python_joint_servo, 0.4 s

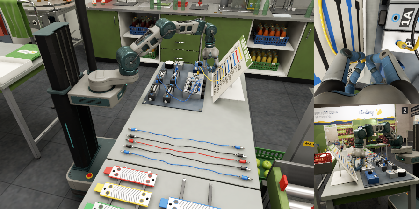R joints -19 -14 51 53 17 68 -116, 700 305 920, 16 -3 -99, -67 73 -13, 9, tips 0 -19 156, 9 0 151, 0 9 151, -19 0 156. Torso joints 567. Base. Camera 572 -1043 1584, -14 80 -59, 99 17 -1
arm.servo_j([-0.323, -0.252, 0.896, 0.931, 0.293, 1.178, -2.026])
arm.gripper.move(0.009)
arm.move_thumb(0.000, -0.019, 0.156)
arm.move_index(0.009, 0.000, 0.151)
arm.move_middle(0.000, 0.009, 0.151)
arm.move_ring(-0.019, 0.000, 0.156)
torso.move(0.567)
base.move(0.000, 0.000, 0.000)

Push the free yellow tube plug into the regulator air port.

arm.servo_j([-0.376, -0.381, 0.708, 1.201, 0.594, 0.945, -2.115])
arm.gripper.move(0.000)
arm.move_thumb(0.000, -0.004, 0.148)
arm.move_index(-0.004, 0.000, 0.143)
arm.move_middle(0.000, -0.003, 0.143)
arm.move_ring(0.005, 0.000, 0.143)
